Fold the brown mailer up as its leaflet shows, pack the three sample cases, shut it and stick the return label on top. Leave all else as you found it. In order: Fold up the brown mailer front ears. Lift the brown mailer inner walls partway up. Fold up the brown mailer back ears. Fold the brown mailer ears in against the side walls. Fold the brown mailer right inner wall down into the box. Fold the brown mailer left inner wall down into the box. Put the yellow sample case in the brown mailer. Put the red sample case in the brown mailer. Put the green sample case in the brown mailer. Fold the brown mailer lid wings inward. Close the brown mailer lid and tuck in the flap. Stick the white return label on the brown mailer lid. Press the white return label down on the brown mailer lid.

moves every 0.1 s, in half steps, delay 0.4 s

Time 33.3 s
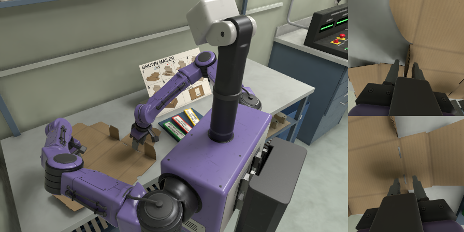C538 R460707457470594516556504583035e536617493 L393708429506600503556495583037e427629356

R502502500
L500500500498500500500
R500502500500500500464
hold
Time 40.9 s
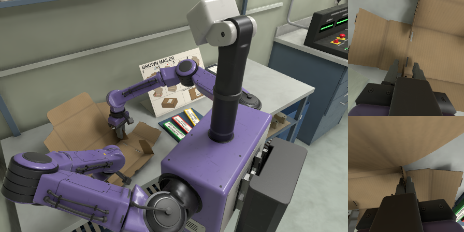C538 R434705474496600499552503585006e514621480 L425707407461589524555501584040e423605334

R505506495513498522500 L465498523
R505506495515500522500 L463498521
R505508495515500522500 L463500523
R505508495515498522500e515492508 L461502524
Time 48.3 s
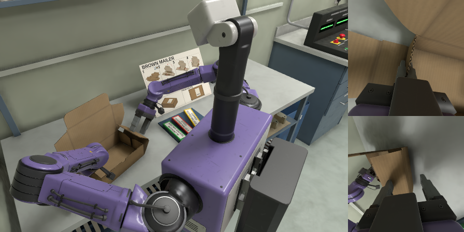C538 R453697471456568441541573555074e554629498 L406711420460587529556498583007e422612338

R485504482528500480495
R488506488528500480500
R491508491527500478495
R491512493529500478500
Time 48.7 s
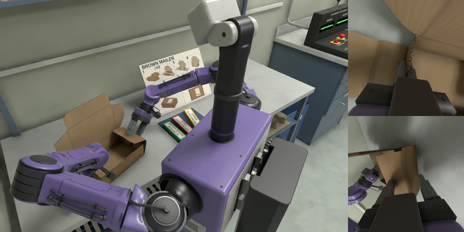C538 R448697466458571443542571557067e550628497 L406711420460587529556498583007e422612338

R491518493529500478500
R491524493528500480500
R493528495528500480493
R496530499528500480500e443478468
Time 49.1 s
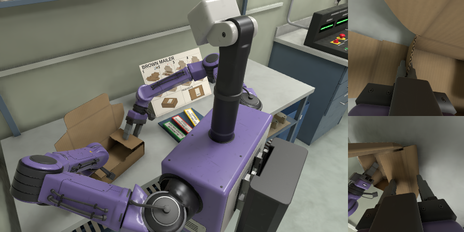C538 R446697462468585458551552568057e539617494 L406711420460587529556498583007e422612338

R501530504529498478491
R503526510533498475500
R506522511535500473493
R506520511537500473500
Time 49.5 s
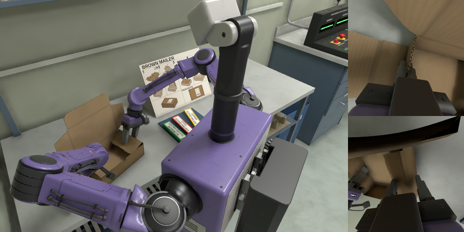C538 R445701461480594474557533575051e528611488 L406711420460587529556498583007e422612338

R504514512537500475496
R503506510535500475500e446488445
R503502510528500480500
R506502511518500487500
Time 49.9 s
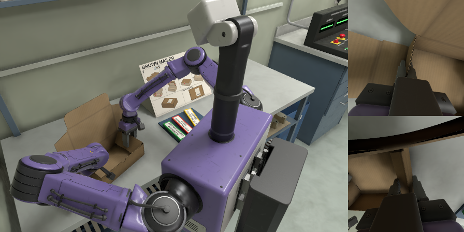C538 R446705462495600493560509580035e518607480 L406711420460587529556498583007e422612339

R506502511509500495496
R506502511504500497500
R506500511502500498490
R506500511
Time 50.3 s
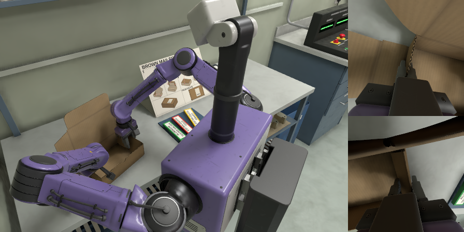C538 R447706463508599512559486579033e510605472 L406711420460587529556498583007e422612339

R503500510
R503500510502500498492
hold
R505502509502500498490
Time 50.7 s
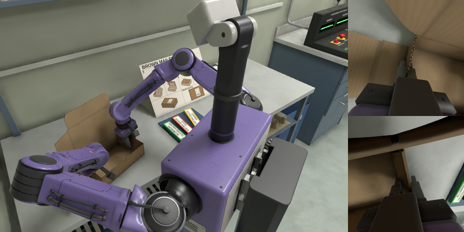C538 R447706464509599513559484579027e510605472 L406711420460587529556498583007e422612339

hold
R503502508
R499504508507498505500
R495506511512498516500
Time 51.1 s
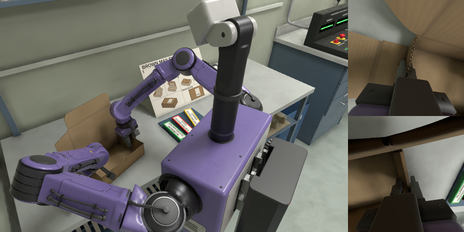C538 R447706464509599513559485579025e510605473 L406711420460587529556498583007e422612339

R491508511518498528505
R488510514519498534500
R486512512519496534500e507470489
R486514512517496534500e502474486
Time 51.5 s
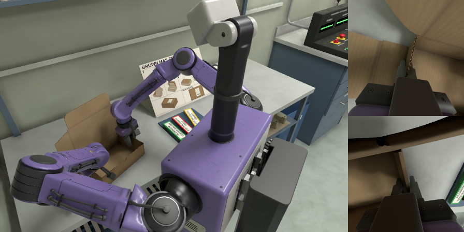C538 R448706465508599513559485579022e511604473 L406711420460587529556498583007e422612339

R486514512517496534500e497474478
R485514510517496534500e492476475
R489512508512496527500e491484479
Re494492489
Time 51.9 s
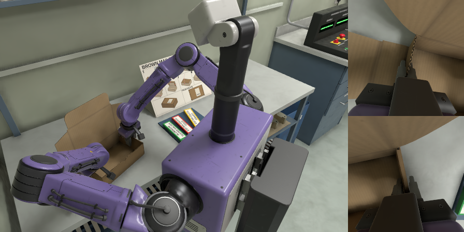C538 R446706466489597522560489579020e513599472 L406711420459587529556498583007e422612339

R496506503503500504500
R498506502
hold
hold
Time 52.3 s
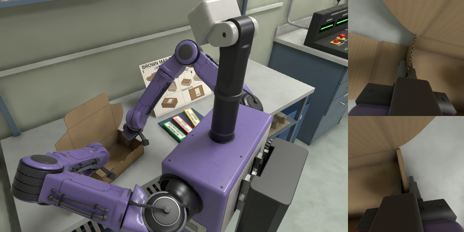C538 R444707467468590530560494580018e512594468 L406711420459587529556499583007e422612339

R496506503505500507500
R493508505509498519490
R490506503507498523500
R492506501501498518500
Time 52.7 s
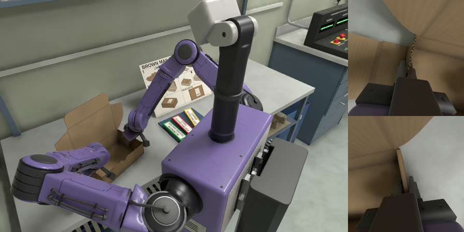C538 R444707467467589531560494580018e512594468 L406711420459587529556499583007e422612339

R494506501499502510493
R496508501501504504493
R496508503500502500493
hold
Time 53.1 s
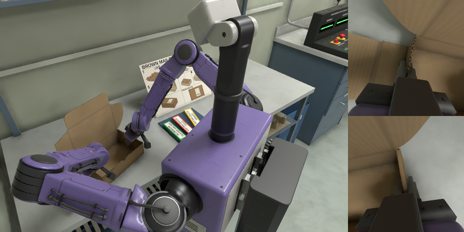C538 R443707468458585532559499581014e513594469 L406711420459587529556499583007e422612339

R496508501500502500500
hold
hold
R498512500502502500507
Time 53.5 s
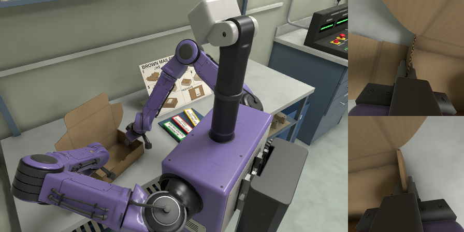C538 R443707468456584532559500581013e513594470 L406711420459587529556499583007e422612339

R498516502
R498518502502502498500
R498520500502502498507
R498522500
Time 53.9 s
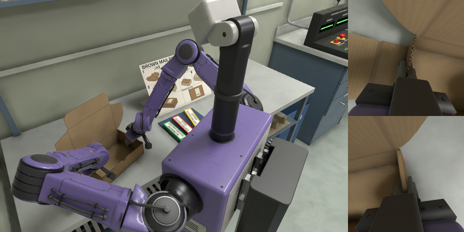C538 R443707468456584532559500581013e513594469 L406711420459587529556499583007e422612339

R498522500
R498522500500502498507
R496524501
R496524503502502500500
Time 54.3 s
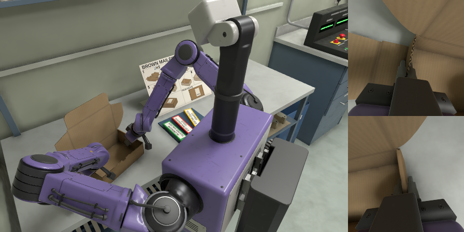C538 R443708468456583533559499581014e513595469 L406711420459587529556499583007e422612339

R496526503
R496526503
R496526503502502502510
R496526503504500501504
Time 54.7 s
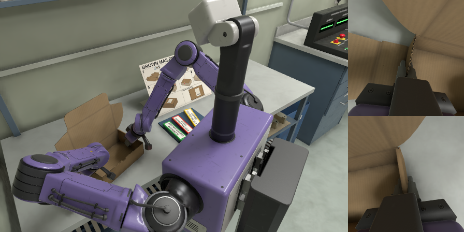C538 R443709468457584532559499581014e512595469 L406711420459587529556499583007e422612339

R496522503506500501500
hold
R494524503
hold
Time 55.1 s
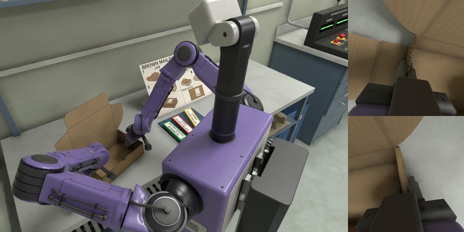C538 R443710468458585532560499580022e511596469 L406711420459587529555499583007e422612339

hold
hold
R494520503 L496508499
R494518503501502506482 L496502499
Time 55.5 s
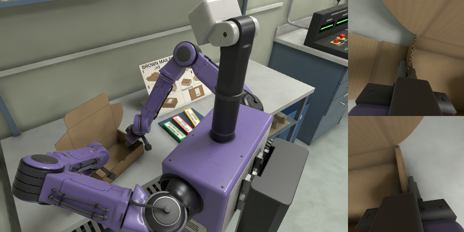C538 R443710468459585533559498580018e511596468 L406711420459587529556499583007e422612339

R494516503
R494512501499500508500 L496500501498500502523
R494512503
L498494498
L515462490500500500500
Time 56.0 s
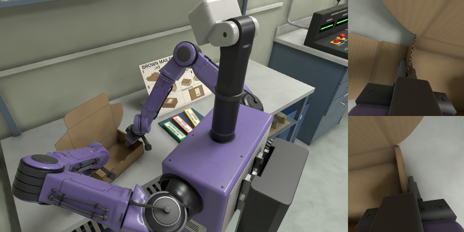C538 R443710468459585533559498580014e511596468 L406711420459587529555499583007e422612339

L533426477e506450459
L540404466499500494500
L530406457496502488494
L501434451493504477500
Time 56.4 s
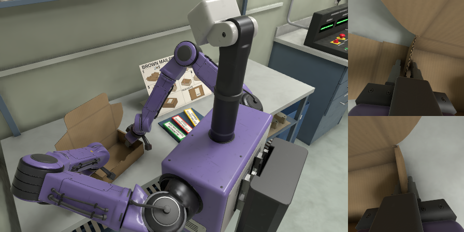C538 R443710467458585531559501580013e512596469 L406711420458586528555500583030e423611339

L473464449489508465495e499498419
L453486450488508457500e492526426
L445492451490508455495
L445494451490508455500
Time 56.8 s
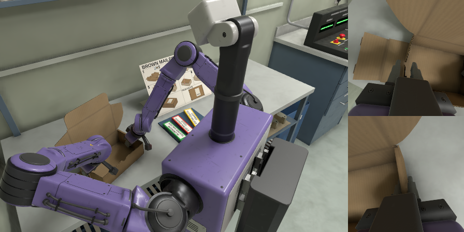C538 R443710467457585531559501580013e512596469 L412694413462588528556498583024e425600326

L444494449490510457495
L441504442492510459500
L436516432495508464500e492544475
L433538425499504476500e494548471
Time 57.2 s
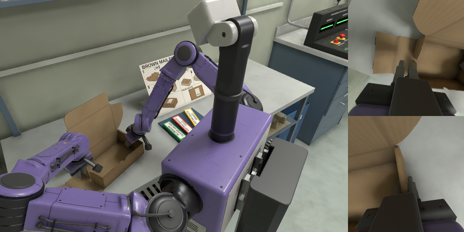C538 R443710467457585531559500581013e512596469 L406691405483596523558491581014e423603316

L435556422500502486492e498544468
L446570435501500494500e497544476
L464576457502500498500
L483578480
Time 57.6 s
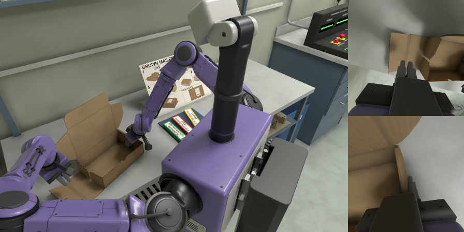C538 R443710467457585531559501581013e512596469 L396691394508598519559480578008e422610311

L498570502
L513548524506500497500
L528520543513500492500
L533484548520500485500
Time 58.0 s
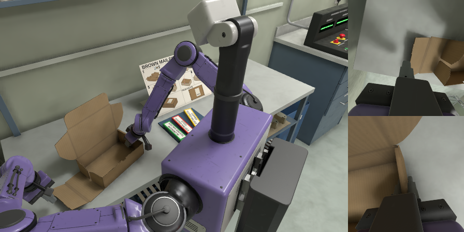C538 R443710467457585531559500581013e512596469 L386704382515597520558475577000e421619307

L531456546524500483500
L533440548526500480500
L535436552522500483500e502500488
L536438556516500488500
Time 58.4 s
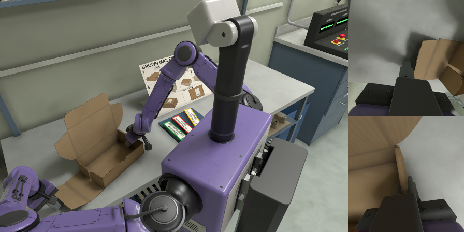C538 R443710468457585531559500581013e512596469 L388711385517596523558472576000e420622309

L538444555511500490500
L540454557
L540462557
L535474552502500498500
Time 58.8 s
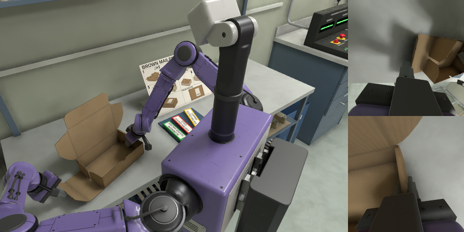C538 R443710468457585531559500581013e512596469 L395700394527589537553454571000e421621307

L528486543506500497521
L513504522507500493500
L503518508511502490537
L496528499516502486500
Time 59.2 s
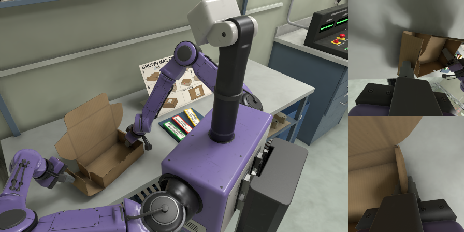C538 R443710468457585531559500581013e512596469 L402692403530586540552450569000e421618310

L496532499524502483525
L503532508529500478500
L511524519531500477500e502558488
L520516529524500483500
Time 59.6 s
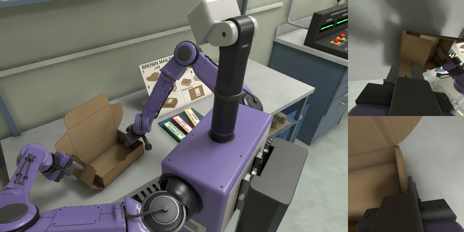C538 R443710468457585531559500581013e512596469 L405692407533583545550444566052e420621310

L525508537511500490495
L528504541494500503500
L526502541480500513496
L521502531474500520500
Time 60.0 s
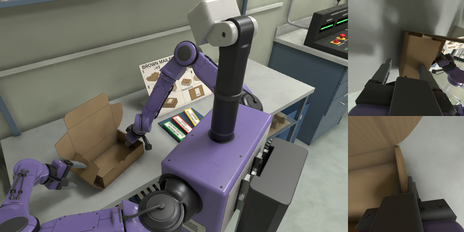C538 R443710467457585531559500581013e512596469 L406696408542571557543429556075e420628308

L513504522473500522496
L508506515472500520500
L506508513471500520494
L506512513471500520500e503460548
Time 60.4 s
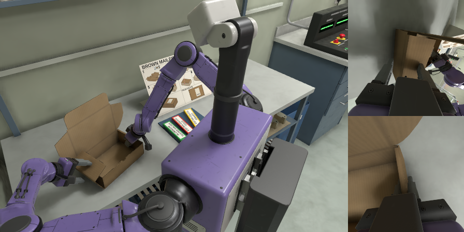C538 R443710467457585531559500581013e512596469 L410696414543570557542428556066e420628312

L504518512471500522500e504464556
L503524510472500520500e506470556
L503528510472502520493e508474557
L501530506472502520500
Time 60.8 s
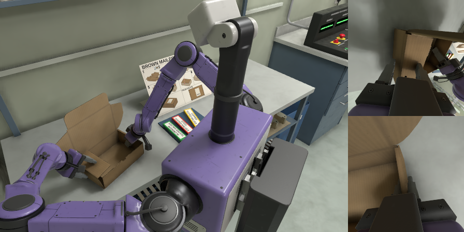C538 R443710468457585531559500581013e512596469 L413697417533583545550444567057e419620319

L496532501469500523492
L493528495467500525500
L491526493465500525493
L489520493463500527500
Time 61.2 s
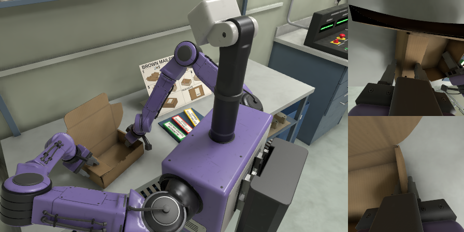C538 R443710468457585531559500581013e512596469 L414700419522593530556463574050e420614329

L489516493463500527496
L491508495467500525500
L491502495471500522500
L491502493e517496532
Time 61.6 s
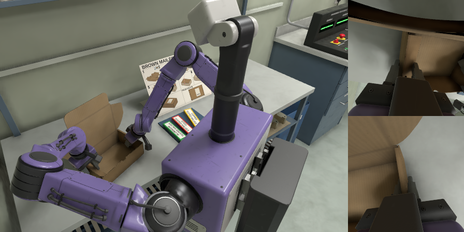C538 R443710468457585531559500581013e512596469 L414704418508599511559486579036e423609340

L491504493491500507496e505500509
L491502493
L491502491496502501490
L489500491
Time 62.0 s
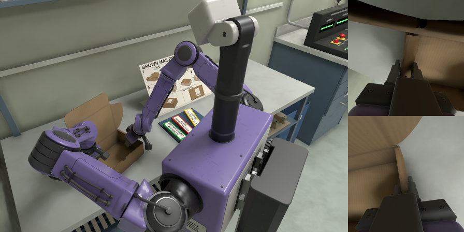C538 R443710468457585531559501581013e512596469 L412706417491599489559514579033e430605355

L491502493
L491500493
L493502493498502500493
L493502493
